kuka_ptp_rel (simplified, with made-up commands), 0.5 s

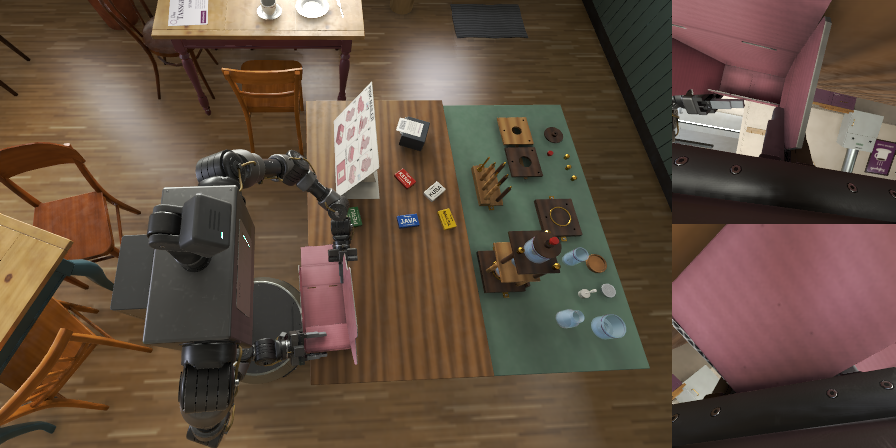R joints -15 21 -67 94 64 4 40, 328 -153 855, 98 8 -19, 1 91 41, 63. L joints 28 33 -64 74 -39 28 14, 418 79 850, 0 -95 -32, 100 0 0, 3. Torso joints 894. Base. Camera 308 -255 2249, 6 38 -92, 100 -6 4

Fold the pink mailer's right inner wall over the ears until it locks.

R: PTP_REL {A1 0.94, A2 -1.63, A3 1.88, A4 11.61, A5 2.17, A6 -29.69, A7 -33.37}
R: GRIP(44.3)
L: PTP_REL {A1 -0.02, A2 0.02, A3 0.00, A4 -0.02, A5 0.00, A6 0.05, A7 -0.04}
L: GRIP(0.2)
